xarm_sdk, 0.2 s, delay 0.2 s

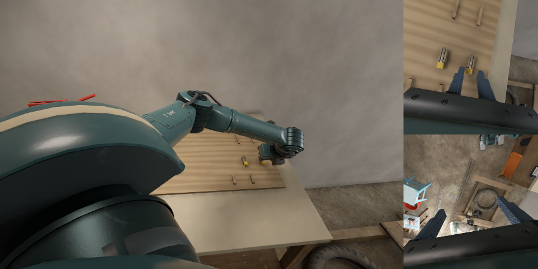R 357 -382 429, 0 0 -100, 0 100 0, 110. L 581 346 65, 26 42 -87, 85 -52 0, 27. Base. Head 54 40. Camera 79 69 617, 45 62 -64, 81 -58 0
right.set_servo_cartesian([357.0, -382.1, 428.9, 180.0, 0.0, -180.0])
right.set_gripper_position(850)
left.set_servo_cartesian([581.3, 345.5, 65.2, 179.8, -30.0, 58.6])
left.set_gripper_position(209)
base.move(0.0, 0.0, 0.0)
head.move(54.4, 40.1)

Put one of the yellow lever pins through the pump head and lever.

right.set_servo_cartesian([356.6, -382.3, 428.7, 180.0, 0.0, -180.0])
left.set_servo_cartesian([580.8, 347.0, 37.1, 179.8, -29.9, 58.5])
head.move(54.3, 40.1)
